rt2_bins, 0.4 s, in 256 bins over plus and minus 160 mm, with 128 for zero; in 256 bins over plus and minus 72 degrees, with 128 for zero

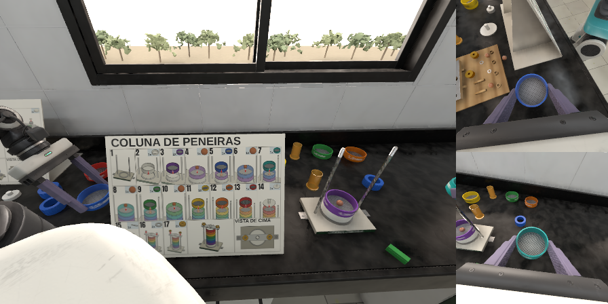R 755 -175 1048, 51 51 -69, 71 -70 0, 81. L 128 588 971, 30 -40 -87, -81 -59 0, 80. Base. Head 43 35. Camera 134 60 1370, 60 56 -57, 68 -73 0

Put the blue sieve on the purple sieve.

0 128 128 128 128 128 128 103 197 144 153 128 128 133 105 128 128 128 128 128
